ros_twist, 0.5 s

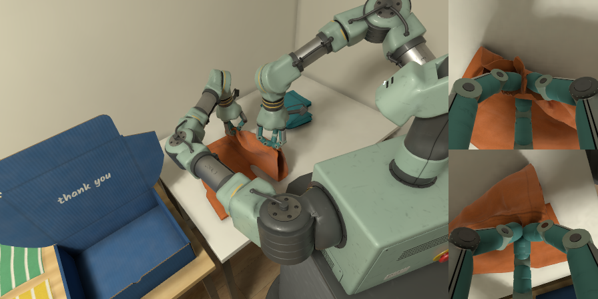R 400 80 164, 0 0 -100, -75 66 0, 0, tips 0 -9 143, 7 4 143, -6 2 142. L 614 143 72, 5 -16 -99, -20 -97 15, 4, tips 0 11 143, 8 -4 142, -8 -4 142. Base. Camera -175 348 785, 70 -13 -71, -30 -95 -11

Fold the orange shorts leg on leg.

right_twist: {linear: {x: -0.001, y: 0.000, z: 0.000}, angular: {x: 0.00, y: 0.00, z: 0.00}}
right_gripper: {position: 0.028}
right_thumb: {thumb_x: 0.000, thumb_y: 0.000, thumb_z: 0.000}
right_index: {index_x: 0.000, index_y: 0.000, index_z: 0.000}
right_middle: {middle_x: 0.000, middle_y: 0.000, middle_z: 0.000}
left_twist: {linear: {x: 0.000, y: 0.000, z: 0.000}, angular: {x: 0.00, y: 0.00, z: 0.00}}
left_gripper: {position: 0.023}
left_thumb: {thumb_x: 0.000, thumb_y: 0.000, thumb_z: 0.000}
left_index: {index_x: 0.000, index_y: 0.000, index_z: 0.000}
left_middle: {middle_x: 0.000, middle_y: 0.000, middle_z: 0.000}
cmd_vel: {linear: {x: -0.013, y: 0.043}, angular: {z: 0.000}}
